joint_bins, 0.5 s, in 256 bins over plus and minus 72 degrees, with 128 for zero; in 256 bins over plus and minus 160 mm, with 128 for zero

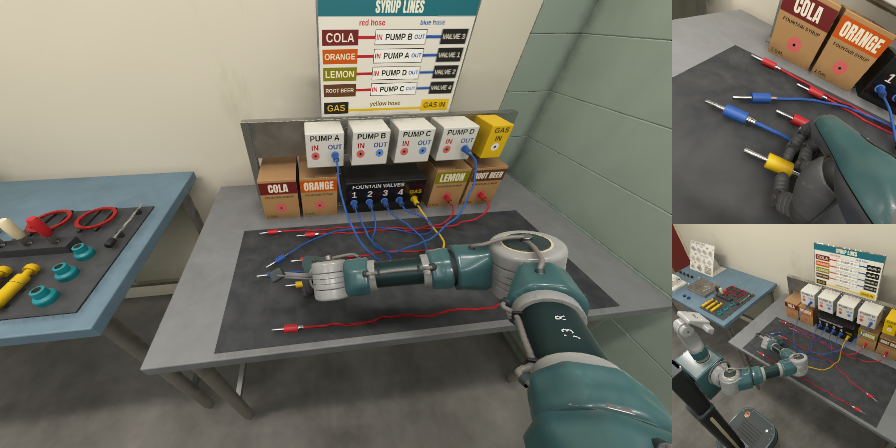R joints 76 32 -102 109 28 -61 102, 537 35 -1, 6 26 -96, 100 -1 6, 5, tips 17 32 106, 18 59 107, 6 44 73, -10 40 65, -22 39 59. Torso joints 598. Base. Head -6 41. Camera 136 -10 567, 75 -8 -66, -10 -99 0

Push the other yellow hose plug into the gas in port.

132 129 131 132 133 124 126 0 129 138 123 130 119 122 128 128 125 128 128 125 129 128 126 128 128 128 128 128 128
